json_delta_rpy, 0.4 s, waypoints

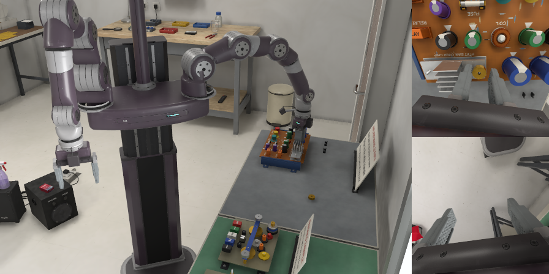R 320 -260 245, 0 0 -100, 0 100 0, 94. L 5 661 76, 0 0 -100, -68 73 0, 32. Base. Camera 1402 -136 938, -85 22 -47, 26 97 -1

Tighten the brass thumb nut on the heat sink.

{"right": {"position": {"x": -0.2, "y": -0.1, "z": 0.1}, "rotation": {"roll": 0.1, "pitch": 0.0, "yaw": 0.0}}, "left": {"position": {"x": 0.5, "y": -0.1, "z": -0.4}, "rotation": {"roll": 0.0, "pitch": 0.1, "yaw": 53.3}}, "base": {"forward": 0.0, "left": 0.4, "turn_left": 0.0}}
